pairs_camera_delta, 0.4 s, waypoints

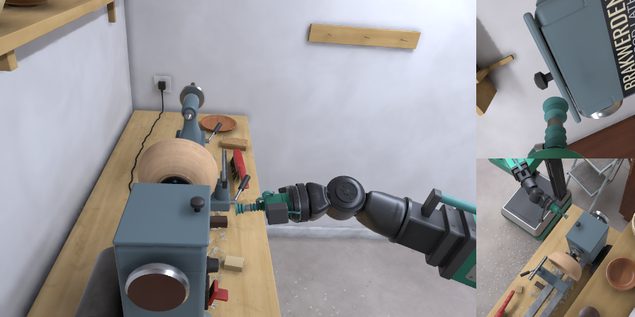R -5 91 632, -99 10 1, 10 93 35, 40. Camera 744, 8 -86 -51

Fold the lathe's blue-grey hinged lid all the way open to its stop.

position x=-34 y=+7 z=+6 rotation rx=-0.1 ry=-2.1 rz=+3.6
